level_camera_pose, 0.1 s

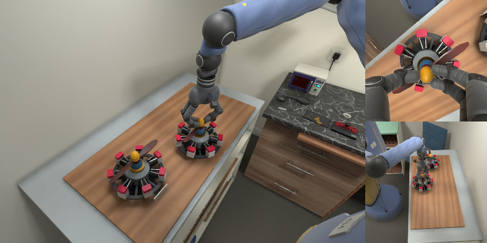R 90 527 588, 0 100 0, -96 0 -27, 19, tips 0 -23 158, 15 19 160, -15 18 160. Base. Camera 672, 3 66 75, 100 -4 0
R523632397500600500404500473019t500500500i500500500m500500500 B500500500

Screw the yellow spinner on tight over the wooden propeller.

R523632397500600500401500514004t500503498i500494497m500495498
